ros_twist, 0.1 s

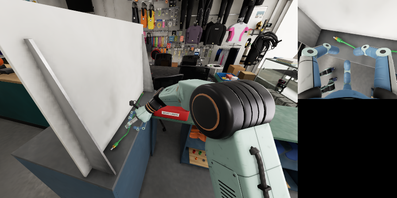R 526 153 106, 11 70 -71, 66 -58 -47, 37, tips 0 -30 134, 21 12 132, -22 12 132. Base. Head -17 32. Camera 68 183 562, 81 -25 -52, -30 -95 0

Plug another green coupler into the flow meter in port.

twist: {linear: {x: -0.005, y: 0.009, z: -0.013}, angular: {x: -0.11, y: -0.30, z: 0.53}}
gripper: {position: 0.020}
thumb: {thumb_x: 0.000, thumb_y: 0.000, thumb_z: 0.000}
index: {index_x: 0.000, index_y: 0.000, index_z: 0.000}
middle: {middle_x: -0.012, middle_y: 0.008, middle_z: 0.001}
cmd_vel: {linear: {x: 0.000, y: 0.000}, angular: {z: 0.00}}
head: {pan: 0.00, tilt: 0.00}
